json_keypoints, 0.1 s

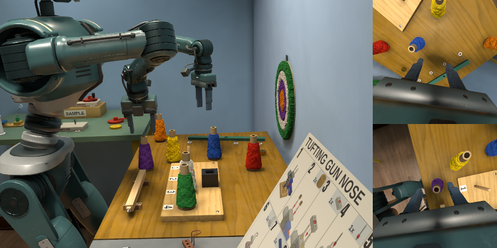R 247 142 146, 0 31 -95, 100 1 0, 62. L 456 299 185, -1 -1 -100, -50 87 0, 58. Base. Camera 469 -1127 494, -6 97 -26, 100 5 -5
{"right": {"points": [247.7, 104.3, 259.9, 206.4, 141.4, 145.9, 288.4, 141.8, 145.8]}, "left": {"points": [456.5, 300.3, 305.0, 436.3, 333.1, 184.9, 474.9, 265.7, 185.1]}, "base": [0.0, 0.0, 0.000]}

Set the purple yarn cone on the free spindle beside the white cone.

{"right": {"points": [248.2, 104.0, 257.1, 206.9, 141.1, 143.0, 288.9, 141.5, 143.0]}, "left": {"points": [456.4, 300.3, 304.9, 436.2, 333.2, 184.8, 474.8, 265.8, 185.0]}, "base": [-0.1, 0.0, 0.000]}
